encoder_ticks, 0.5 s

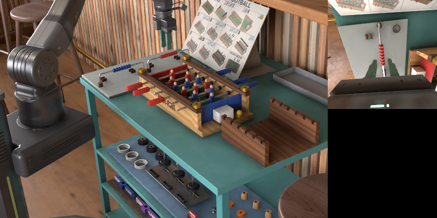R joints -8 60 53 0 66 28, 722 24 105, 0 0 -100, -34 -94 0, 30. Torso joints 423. Base. Camera -849 -1341 897, 66 59 -46, 64 -77 -7
1959,2733,2657,2046,2803,2362,30,423,0,0,2048

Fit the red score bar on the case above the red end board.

1958,2745,2659,2045,2787,2357,30,423,0,0,2048
